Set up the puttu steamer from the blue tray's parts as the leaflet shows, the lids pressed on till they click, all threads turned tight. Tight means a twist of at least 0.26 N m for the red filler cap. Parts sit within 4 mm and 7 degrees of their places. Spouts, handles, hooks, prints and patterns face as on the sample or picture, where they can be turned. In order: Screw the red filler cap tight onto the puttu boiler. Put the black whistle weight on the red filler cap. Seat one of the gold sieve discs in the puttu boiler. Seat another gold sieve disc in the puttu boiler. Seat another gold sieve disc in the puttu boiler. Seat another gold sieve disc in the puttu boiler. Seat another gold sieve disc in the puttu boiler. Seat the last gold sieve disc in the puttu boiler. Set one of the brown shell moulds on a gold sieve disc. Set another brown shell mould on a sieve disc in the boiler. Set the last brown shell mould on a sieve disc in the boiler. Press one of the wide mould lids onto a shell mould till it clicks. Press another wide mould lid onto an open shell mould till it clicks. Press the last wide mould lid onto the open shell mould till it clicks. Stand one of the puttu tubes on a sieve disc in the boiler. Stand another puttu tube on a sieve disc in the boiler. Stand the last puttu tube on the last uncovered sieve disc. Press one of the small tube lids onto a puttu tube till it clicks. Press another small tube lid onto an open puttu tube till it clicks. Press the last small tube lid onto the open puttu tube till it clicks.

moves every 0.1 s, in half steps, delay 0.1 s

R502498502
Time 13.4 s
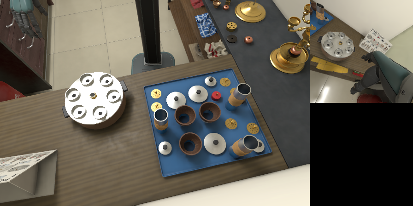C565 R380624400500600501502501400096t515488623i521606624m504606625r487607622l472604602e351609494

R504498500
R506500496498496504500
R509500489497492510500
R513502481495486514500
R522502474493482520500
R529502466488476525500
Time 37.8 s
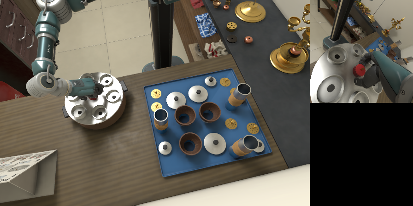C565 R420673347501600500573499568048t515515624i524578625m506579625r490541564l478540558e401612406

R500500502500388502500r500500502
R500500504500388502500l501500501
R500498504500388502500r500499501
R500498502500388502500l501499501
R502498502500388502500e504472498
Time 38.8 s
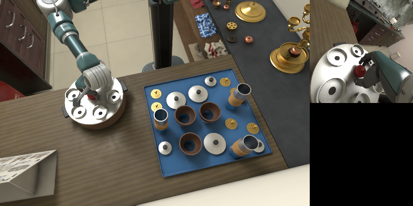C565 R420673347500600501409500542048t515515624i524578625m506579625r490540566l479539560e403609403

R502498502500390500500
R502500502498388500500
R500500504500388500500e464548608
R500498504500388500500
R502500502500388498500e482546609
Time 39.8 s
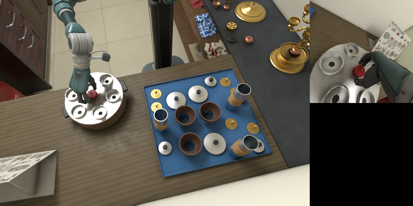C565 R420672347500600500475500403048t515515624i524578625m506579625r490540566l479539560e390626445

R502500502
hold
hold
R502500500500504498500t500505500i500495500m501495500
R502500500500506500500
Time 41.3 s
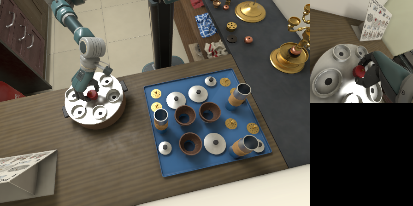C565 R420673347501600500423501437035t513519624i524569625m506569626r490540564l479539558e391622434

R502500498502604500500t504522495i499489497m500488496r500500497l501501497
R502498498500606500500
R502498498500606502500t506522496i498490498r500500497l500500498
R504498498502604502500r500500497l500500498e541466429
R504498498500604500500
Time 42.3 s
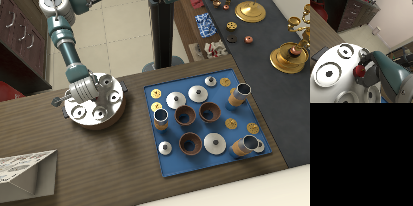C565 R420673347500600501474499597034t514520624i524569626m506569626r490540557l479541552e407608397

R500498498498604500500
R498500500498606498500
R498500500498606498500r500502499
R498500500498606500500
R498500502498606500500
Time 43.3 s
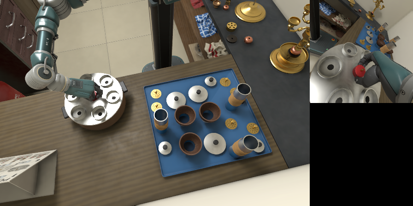C565 R420673346500600501600500503034t515520624i524569626m506569626r490543556l478541551e395614419

R498500504498606500500e479532599
R498500506498602502500
R498498506498580500500e493514566
R500498506498552500500
R500500504498528500500
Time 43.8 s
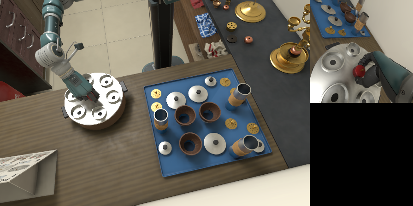C565 R420673346500600501570500429034t514520624i524569626m506569626r490543556l478541551e390621441

R500500504498514502500
hold
hold
R500500504500498500500t503515497i498491498m500491497
R500498504500494500500t501505499i499497499m500497499
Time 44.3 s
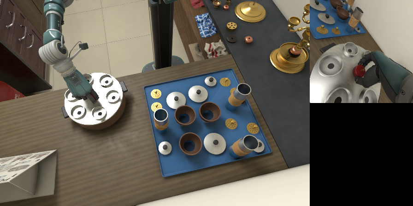C565 R420673346500600500563500423034t515520624i524569626m506569626r490543556l478541551e390621444

R500498504500492500500t500499500i500501500m500501500
R500500504500492500500t500499500m500501500
R502500504500488500500t500498500i500501500m500502500
R502498504500480500500t500498500i500502500m500502500
R502498504500462500500t500495500i500507500m500507500r500499501l500499501
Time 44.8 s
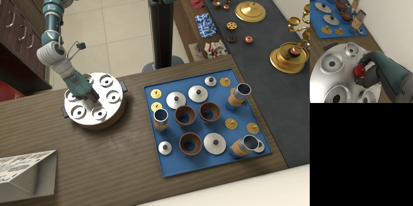C565 R420673346500600501570500428039t515518624i524572626m506571626r490543556l478541551e390621443

R502500502500440500500t500497500i500508499m500509499r500499502l501498503e505498454
R502500502500416500500t500499500i500505500m501508499r500498506l501498505
R500498500498398500500i500501500m500502500r500499504
R502496500498390500500t500501500m500499500
R502496500500388500500r500500502l500500502
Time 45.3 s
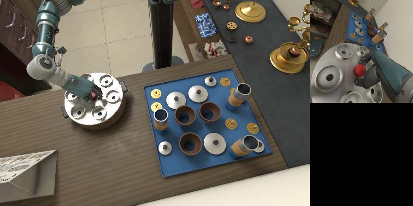C565 R420673347500600500599500490050t515515624i524579626m506580625r490541561l479539556e392618429

R502498500500388500500i499499500m500499500
R502498500500388500500r500500502l500500502
R502498502500388500500r500500502e550478417
R502498504500386502500r500500502l500500502
R502498504500386502500r500500502
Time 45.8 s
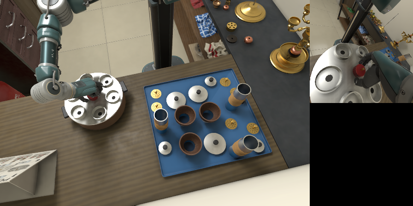C565 R420673346501600500561499579048t515515624i523578626m506579625r490541564l478539558e402611404

R500500504500388502500r500500502
R500500502500388502500l501500501e518486479
R500500502500388502500
R502498502500388500500
R502498504500390500500
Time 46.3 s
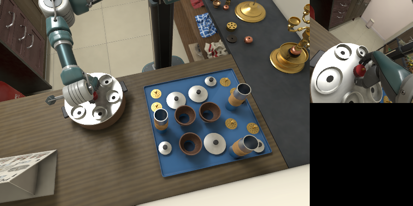C565 R420673346500600501453500588048t515515624i523578626m506579625r490541566l479539560e406607398

R502498502500390500500
R502498502500388500500
R500498502500388500500
R500498502500390500500
R502500502498390500500
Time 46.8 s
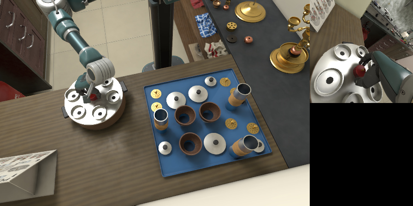C565 R420673346500600501401500516048t515515624i523578626m506579625r490541566l479539560e400611407

R502500502498388500500e460544601
R500498504500388500500
R500498502500388500500e476556613
R500500502498390500500
R502500502498396500500
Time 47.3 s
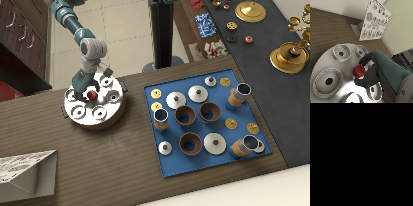C565 R420673346500600501435501424048t515515624i523578626m506579625r490541566l479539560e391622432

R500498502498418500500e497518562
R500498500498446498500
R500500500500472498500
R500500502500488498500
R502500500
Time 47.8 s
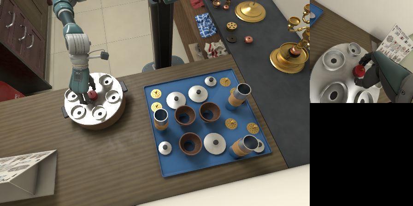C565 R420673347500600500484500401048t515515624i523578626m506579625r490541566l479539560e390626447

hold
R502500502500500500500
hold
Rt500502500i500498500m500498500
R502500500500502500500t500505500i500495500m500495500
R500500500500506500500i500495500
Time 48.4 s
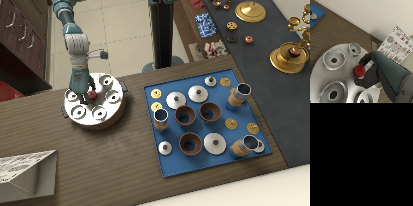C565 R420673347500600500484500401047t515516624i523578626m506578625r490541566l479539560e390626447

R500500498500508500500t500504500i500495500m500495500
R500500498500508500500t500499500i500495500m500495500
R502500498500508502500i500495500m500495500
R502502500500512502500i500497500m500495500
R502504502500524500500i500500499m500495500e501504490
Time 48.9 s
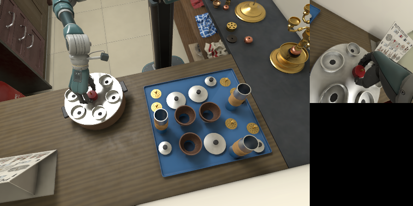C565 R420673346500600500478500402038t515517624i523570626m506570625r490541566l479539560e390625446

R502504502500542500500i500499500m501500500
R502504502500568500500t502514498i499492498m500495498r500500499l500500499
R504504502500592500500t503528493i499485496m499489495r500500497l500500497e508476422
R504504500500606500500t505538488i498481494m499483493l501500497
R502502500502610500500r500500497
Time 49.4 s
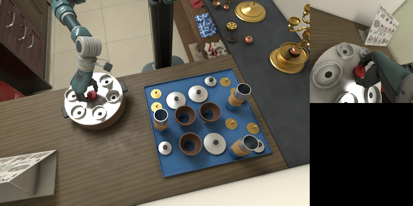C565 R419674346500600500428500431034t513519624i524568625m506568625r490541564l479539558e392621431

R502502498502610502500i497481494m499483493r500500497l501501497
R502502498502608502500t508536488
R504502498500608502500t509537488r500500497l500500498
R504502498500610500500r500500497l500500498
R502502498500610500500
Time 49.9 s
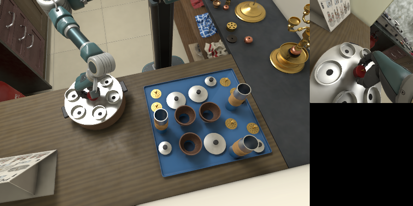C565 R419674347500600500402500522033t511520624i524568625m505568625r490541560l479540554e401610406

R502502496500608500500t510536488m501482493r500501497l500501498
R502502496500608500500
R502502496500610500500e527490466
R502502498500610500500i497480494r499501499l500501499
R500502496500608500500
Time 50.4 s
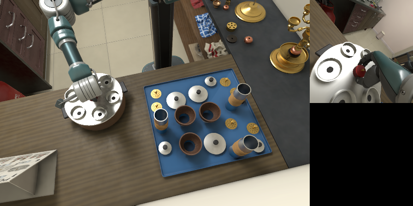C565 R420674347500600501464499593033t513520624i524568625m507568625r490541557l479541552e407608397

R500502498500608500500
R500502500498610500500
R498502502498610500500
R498502502498610500500
R498502502500610500500
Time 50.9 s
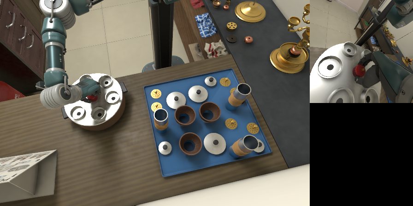C565 R420674346500600501549499587033t515520624i524569626m507568625r490542556l478541551e405610400

R498502504500610500500
R496504504498610500500
R496504506498610500500e461524597
R498504506500610500500
R498504506500610500500e472530602
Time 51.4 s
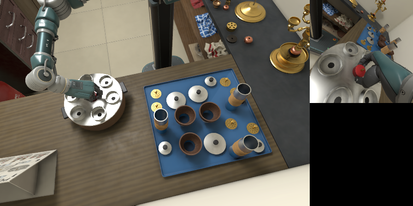C565 R420674345500600500600500497033t515520624i524569626m507568625r490542556l478541551e393616425

R497504508500608502500
R497504508500604502500e485510589
R499504508500584500500e491500566
R499502508498558500500e497502538
R502502506500532500500e499498520
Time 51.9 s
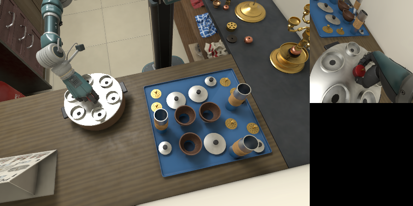C565 R420674345500600500567500425033t515520624i524569626m507568625r490542556l478541551e390618442

R502504506500514500500
hold
hold
R502502506t505530491i497481494m499484494r500501499
R502500506502496500500t502513498i499492498m499493498
R502500506502492500500t500499500i500501500m500501500r500499500
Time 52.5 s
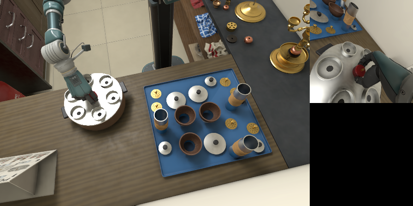C565 R419674345500600500555500417033t515520624i524569626m507568625r490542556l478541551e389618445

R502498506500490500500t500499500i500501500r500499500
R502498506500488500500t500499500i500501500m501502500
R502498506500480500500t500498500i500501500m501501500
R504500504500462500500t500496500i500504500m500504500r500500501l500500501
R504500504500442500500t500495500i500508499m500508499r500499504l501498503
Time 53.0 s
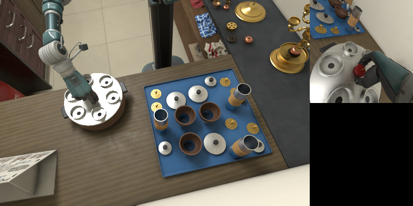C565 R419674346500600500564500423039t515518624i524572626m507571626r490542556l478541551e390618443

R502498502500420500500t500498500i499507499m500508499r500499503l501498505
R502496500500406500500i499503500m500505500r500499506l500499503
R502498500500402500500t500501500i500499500m500500501l500500502
R502498500500402500500r500499503l500500502
R502498502500400500500i500499500r500500502
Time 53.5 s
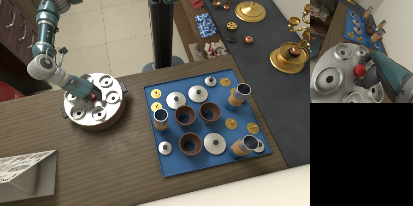C565 R419674346500600501600500492049t515515624i524579625m507579626r490540563l478540556e394615422

R502498502500400500500r500500502l500500502
R502498502500400500500r500500502e542482415
R502498502500400500500r500500502l501500502
R502498502500400500500
R500500504500402502500
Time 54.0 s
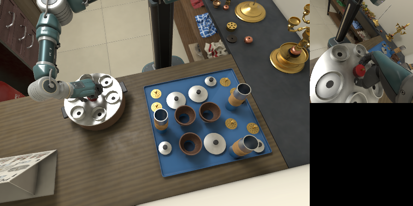C565 R420674346501600500567499574048t515515624i524578625m507578626r490540566l479539559e403611402

R500498502500402502500
R502498502500400502500
R502498502500400500500
R502498504500402500500
R502498502500402500500
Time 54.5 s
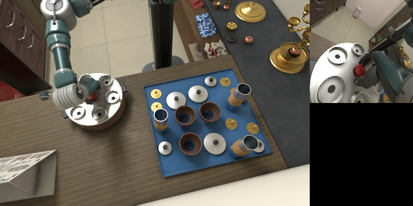C565 R420674346500600501482499598048t515515624i524578625m507578626r490540566l479539559e407610397

R502498502500404500500e493490514
R500498502500426500500
R500498502500452500500
R502500502500474500500
R502498502498488500500
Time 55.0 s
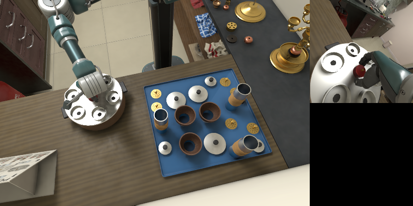C565 R419674346500600501427499568048t515515624i524578625m507578626r490540566l479539559e405609400

hold
R502498504500500500500
hold
hold
hold
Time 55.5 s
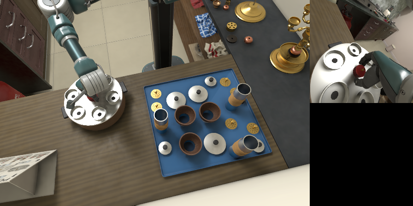C565 R420673346500600501423499564048t515515624i524578625m507578626r490540566l479539559e404609401

hold
hold
R500498504
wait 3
R502500502500504500500t500505500i500495500m500494499
R502500502500506500500
R500500504500506500500i500495500m500494500
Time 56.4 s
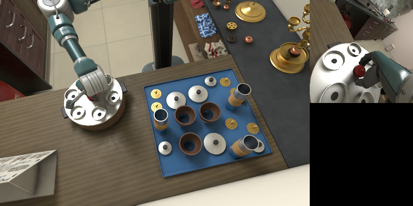C565 R420674346500600501425499566043t515517624i524576625m506575625r490540566l479539559e404609401

R500500504500508500500t500504500i500495500m500495500
R500500504500510500500t500499500i500495500m500495500
R500502502500514500500i500495500m499500500
R502502502500526500500t501507499i500497499m500497499r500500499
R502504502500542500500t502523495i499492498m500491497r500500497l500500498
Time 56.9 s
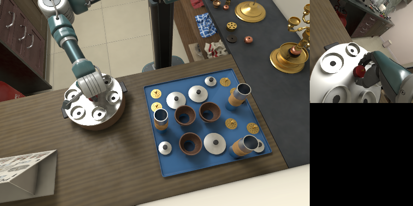C565 R419674346500600501434499576037t514518624i524569626m506571625r490540566l479539559e405609400

R502504502500560500500t504535489i498486495m500484494
R502502502500574502500t504533490i498485496m499484494r500500497l501500497
R502502504500580502500t505535488i498483495m499482493r500500497
R502502504498578500500r500500497l501501498e504498496
R500502502498564500500i497483495r500500497l500500498
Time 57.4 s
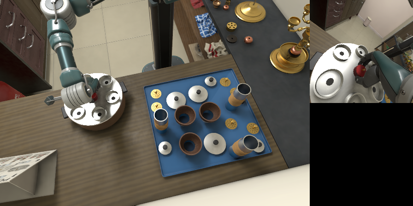C565 R419674346500600501492499600033t515522624i525569625m506570625r490540562l479540556e407609397

R500502502500546500500r500500497l500500498
R500502502500526500500
R500502502498512500500r500501497l500501498
R502502502498504500500
hold
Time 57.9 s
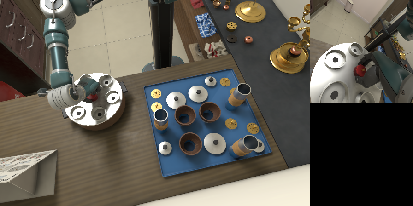C565 R419674346500600501515499599033t514522624i524569625m506570625r490540557l479541552e407609398

R500502502500500500500r499501499l500501499
hold
R502502502500502500500
R502502502500514500500r500502499l500500499
R500502502500530500500
R500502502498554500500
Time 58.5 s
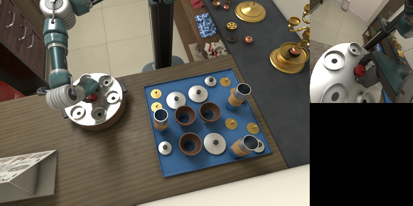C565 R419674346500600501526499597033t515522624i524570625m506570625r490543556l478542551e406609398

R500502502498572500500
R500502502500560500500
R500502502500534500500
R500502502500514500500
hold
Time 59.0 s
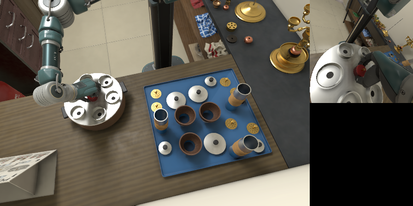C565 R419674346501600501562499578033t515522624i524570625m506571625r490543556l478541551e404611402

hold
R500502502498514502500
R500502502498530502500
R500502502498544500500
R500502502500550500500
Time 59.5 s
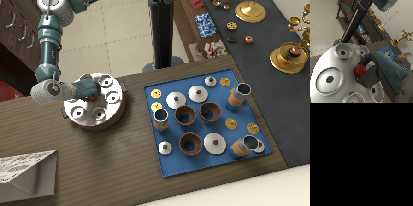C565 R419674346500600501576499565033t515522624i524570625m506570625r490543556l478541551e401611406

R500502502500540500500
R500502502500526500500
R500502502498514500500
Rt508534488
hold
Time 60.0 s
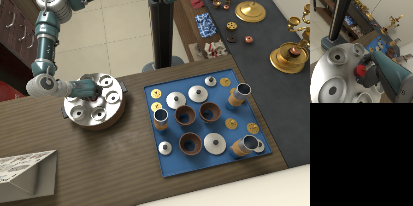C565 R419674346501600501588499547033t512522624i524569625m507571625r490543556l478541551e399612410

hold
R500502500500514502500
R500504500500526502500
R500504500498528500500t509534488
R500504500498524500500
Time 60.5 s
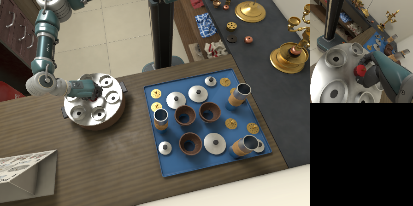C565 R419674346501600501594499535033t512522624i524569625m507571625r490543556l478541551e397612413

hold
R500504500500506502500
Rt511534488i497482494
hold
R500504500498504500500
R500504500498516502500
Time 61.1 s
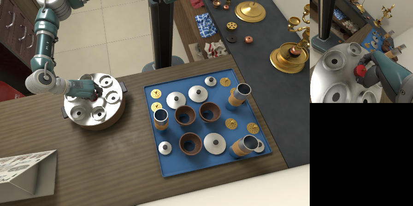C565 R419674346501600501595499530033t512522624i525569625m507571625r490543556l478541551e397613414

R500504500500528502500e490510521
R500504500500528500500t512534488
R500504500500524500500
Rt514535488
hold
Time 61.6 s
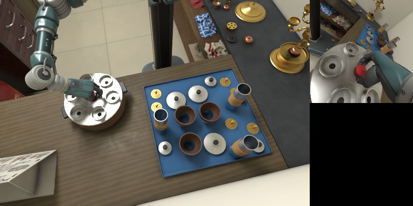C565 R420674346501600501599499513033t512522624i525569625m507571625r490543556l478541551e395614418

R500504500498504502500
hold
Rt515535487
R498504500500506500500
R498504500500516500500
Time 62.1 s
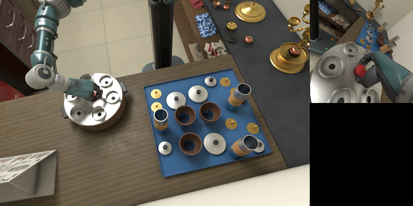C565 R420674346501600500599499512033t513522624i525569625m507571625r490543556l478541551e395614419

R500504502500528502500
R500504502500530502500
R498504500500526500500
Rt519535487m498480493
hold
